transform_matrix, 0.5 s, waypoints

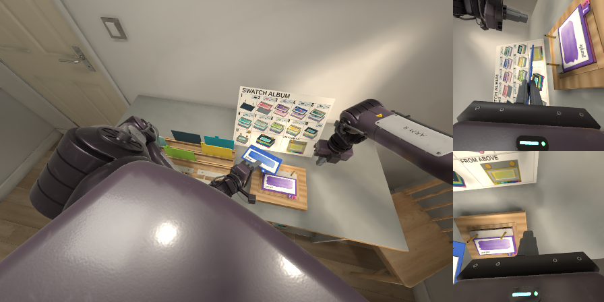R 595 -58 153, 1 0 -100, 45 -89 1, 0. L 420 135 168, 95 -15 -28, -29 -3 -96, 5. Base. Head 39 58. Camera 111 45 752, 41 33 -85, 62 -78 0
right matrix: 0.894 0.449 0.007 0.595 0.449 -0.894 -0.002 -0.058 0.005 0.005 -1.000 0.153; gripper: 0.000
left matrix: -0.135 -0.288 0.948 0.420 -0.989 -0.026 -0.149 0.135 0.068 -0.957 -0.281 0.168; gripper: 0.005
base: 0.000 0.000 0.000
head: 0.674 1.014

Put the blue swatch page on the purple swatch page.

right matrix: 0.894 0.449 0.007 0.595 0.449 -0.894 -0.002 -0.059 0.005 0.005 -1.000 0.153
left matrix: 0.202 -0.215 0.955 0.433 -0.977 -0.111 0.181 0.013 0.067 -0.970 -0.233 0.139; gripper: 0.000
